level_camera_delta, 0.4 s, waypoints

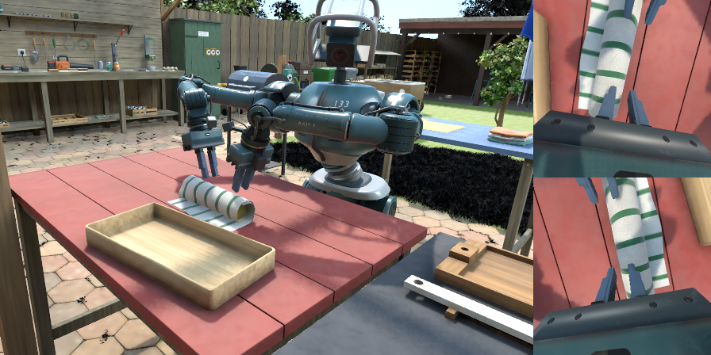R -146 339 1068, 23 94 -25, -71 -1 -70, 22. L -53 340 977, -24 94 23, 71 1 70, 22. Base. Camera 1222, 1 31 95, 100 -4 0

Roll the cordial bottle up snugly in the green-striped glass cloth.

R484510482500499500500 L481510482500500500500 B500500500
